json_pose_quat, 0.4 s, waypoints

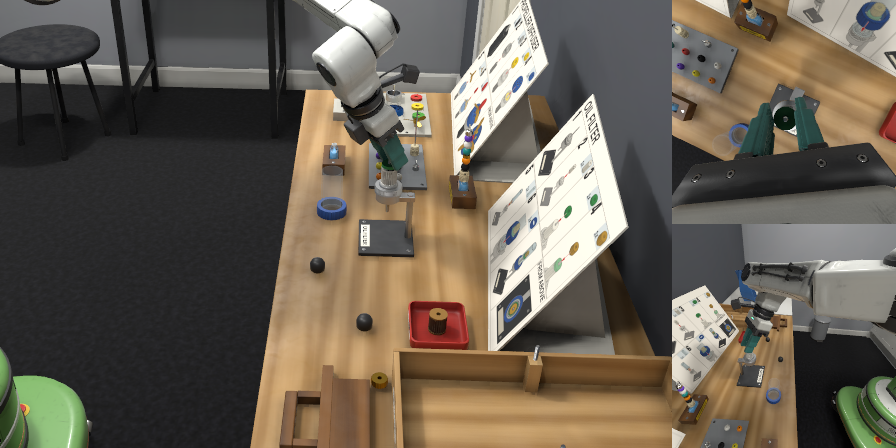R 880 -30 974, 43 20 -88, 42 -91 0, 28. Base. Camera 626 -1234 1652, 11 82 -56, 99 -12 1
{"arm": {"position": [0.880, -0.030, 0.974], "rotation": [0.052, -0.948, -0.206, -0.237], "gripper": 0.028}, "base": [0.000, 0.000, 0.000]}

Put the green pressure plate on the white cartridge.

{"arm": {"position": [0.880, -0.030, 0.971], "gripper": 0.025}}
